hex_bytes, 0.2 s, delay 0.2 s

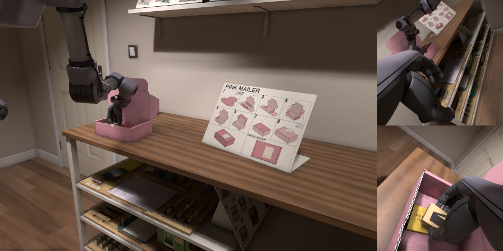R -356 367 1209, 0 100 -1, -75 0 66, 35, tips 15 21 124, 23 71 126, 5 71 125, -13 71 122, -32 65 109. L -778 279 971, 20 98 4, -96 21 -20, 59, tips 15 -10 125, 24 -84 125, 5 -84 125, -14 -84 122, -36 -84 110. Base. Camera 1217, 1 29 96, 100 -2 0

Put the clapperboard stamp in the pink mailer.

7FF802810800800800C98800800800800800800800800800800800800800800800800800800800800800626800800800800800800800800800800800800800800800800800800
